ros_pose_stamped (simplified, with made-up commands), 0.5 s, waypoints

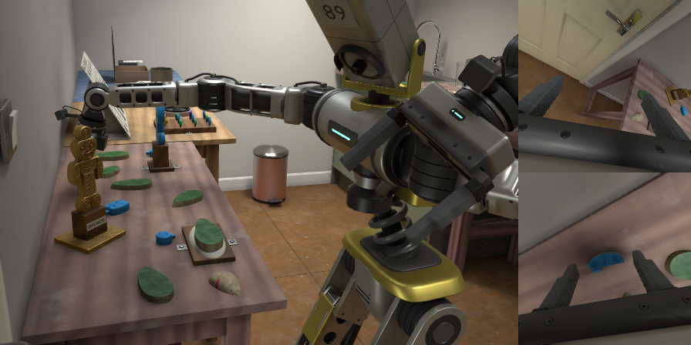R 598 -487 51, 26 -6 -96, -28 -96 -1, 75. L 278 411 316, 72 -14 -68, 14 -93 34, 110. Base. Camera 569 849 514, -31 -89 -33, -95 31 4
right_pose: {position: {x: 0.5984, y: -0.4874, z: 0.0512}, orientation: {x: 0.981, y: -0.139, z: 0.132, w: 0.014}}
right_gripper: {position: 0.0753}
left_pose: {position: {x: 0.2782, y: 0.4114, z: 0.3156}, orientation: {x: 0.907, y: 0.133, z: 0.377, w: 0.132}}
left_gripper: {position: 0.1100}
base: {forward: 0.0000, left: 0.0000, turn_left: 0.000}

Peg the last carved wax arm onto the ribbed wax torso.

right_pose: {position: {x: 0.6028, y: -0.4885, z: 0.0168}, orientation: {x: 0.982, y: -0.137, z: 0.131, w: 0.018}}
left_pose: {position: {x: 0.2782, y: 0.4113, z: 0.3156}, orientation: {x: 0.907, y: 0.133, z: 0.377, w: 0.132}}
